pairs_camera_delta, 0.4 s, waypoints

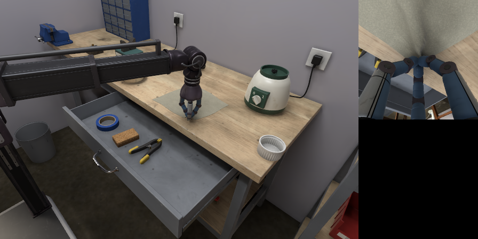R 43 -20 926, -3 79 61, 81 38 -45, 0, tips 0 -8 146, 7 4 146, -8 5 147. Camera 727, 3 -79 -61

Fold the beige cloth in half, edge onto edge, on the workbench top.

position x=+1 y=-34 z=-26 grip=+29 thumb thumb_x=+0 thumb_y=+24 thumb_z=-16 index index_x=-29 index_y=-17 index_z=-25 middle middle_x=+31 middle_y=-18 middle_z=-26
